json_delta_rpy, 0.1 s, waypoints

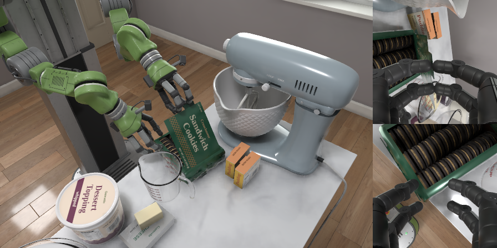R 532 -70 56, 38 36 -85, 72 -69 3, 40, tips 19 -29 147, 18 26 147, -18 26 146, -18 -26 146. L 606 2 180, 81 -9 -58, 55 -22 81, 0, tips 18 4 129, 18 -12 129, -18 -7 131, -18 7 131. Camera 1011 -406 680, -51 51 -70, 74 67 -6

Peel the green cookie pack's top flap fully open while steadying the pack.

{"right": {"position": {"x": -2.0, "y": -0.8, "z": -11.9}, "rotation": {"roll": -1.3, "pitch": 0.5, "yaw": 0.2}, "grip": 0.34, "thumb": {"thumb_x": -1.5, "thumb_y": -2.7, "thumb_z": 1.0}, "index": {"index_x": 0.0, "index_y": 1.1, "index_z": -0.2}, "middle": {"middle_x": 0.0, "middle_y": -0.2, "middle_z": 0.1}, "ring": {"ring_x": 0.0, "ring_y": 0.6, "ring_z": 0.1}}, "left": {"position": {"x": 58.2, "y": -13.8, "z": 22.6}, "rotation": {"roll": 1.0, "pitch": 4.2, "yaw": 0.7}, "grip": 0.12, "thumb": {"thumb_x": 0.0, "thumb_y": 11.6, "thumb_z": 1.6}, "index": {"index_x": 0.0, "index_y": -8.9, "index_z": 0.1}, "middle": {"middle_x": 0.0, "middle_y": -9.8, "middle_z": -0.6}, "ring": {"ring_x": 0.0, "ring_y": 9.1, "ring_z": -1.2}}}
